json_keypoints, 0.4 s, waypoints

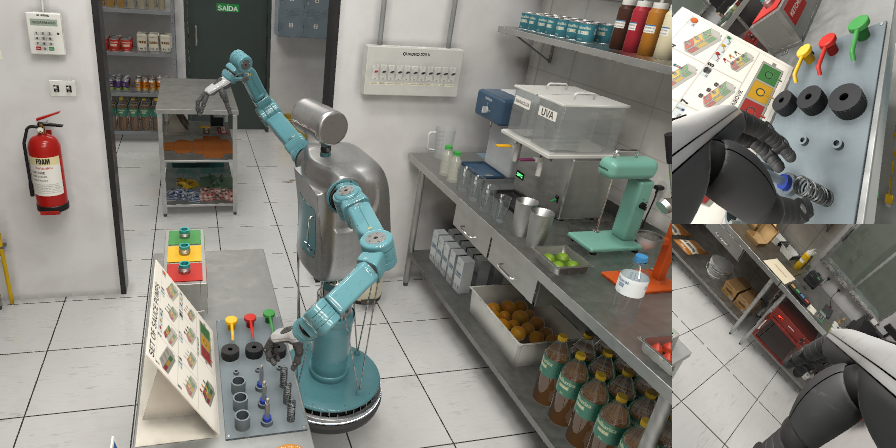R 403 -409 487, 0 0 -100, 100 0 0, 96, tips 15 -12 123, 21 106 124, 4 106 125. L 388 620 80, 0 0 -100, -69 72 0, 39, tips 15 -20 124, 24 -74 125, 6 -74 125. Base. Camera 731 1739 1039, -34 -84 -42, -94 34 8
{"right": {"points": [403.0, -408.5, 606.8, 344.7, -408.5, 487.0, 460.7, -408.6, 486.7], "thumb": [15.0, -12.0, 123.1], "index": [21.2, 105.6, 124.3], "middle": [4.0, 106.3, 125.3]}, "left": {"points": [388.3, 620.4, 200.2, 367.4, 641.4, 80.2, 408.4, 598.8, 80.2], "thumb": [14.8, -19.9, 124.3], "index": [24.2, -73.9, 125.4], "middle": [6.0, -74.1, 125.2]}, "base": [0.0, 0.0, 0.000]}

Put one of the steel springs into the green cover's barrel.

{"right": {"points": [402.9, -408.4, 606.7, 344.9, -408.4, 486.8, 460.9, -408.4, 486.7]}, "left": {"points": [390.7, 620.2, 174.0, 375.1, 635.8, 54.0, 405.5, 604.2, 53.9], "thumb": [14.9, -27.7, 124.3], "index": [24.2, -65.0, 125.4], "middle": [6.0, -65.4, 125.2]}, "base": [-0.1, 0.2, 0.000]}
